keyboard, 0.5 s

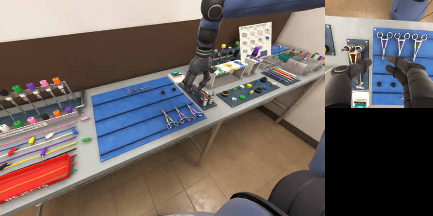R 171 405 558, -1 100 -1, -90 -1 -43, 37, tips 0 -30 177, 15 30 178, -15 29 178. Base. Head -14 44. Camera 538, 0 70 71, 100 0 0

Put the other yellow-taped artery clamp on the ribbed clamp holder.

> d71 f12 w55
